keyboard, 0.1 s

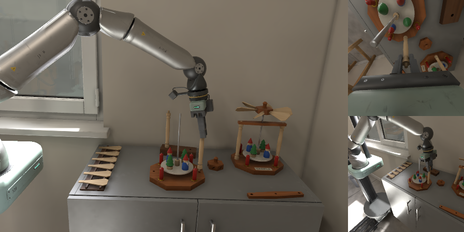R 118 323 896, 20 98 -5, 22 0 98, 17. Camera 492, 1 29 96, 100 -5 0

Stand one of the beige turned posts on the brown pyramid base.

> f2 x17
